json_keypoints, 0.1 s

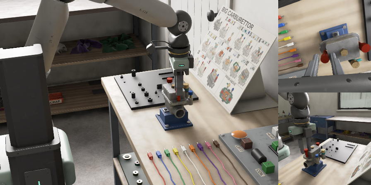R -8 -476 994, 0 0 -100, 98 -20 0, 27. Camera -1285 -23 1649, 87 -22 -44, -26 -96 -3
{"arm": {"points": [-8.1, -476.3, 1113.7, -31.3, -471.3, 993.7, 14.6, -480.4, 993.6]}}

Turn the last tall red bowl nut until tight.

{"arm": {"points": [-7.8, -476.0, 1114.1, -30.9, -470.8, 994.2, 14.9, -480.5, 994.1]}}
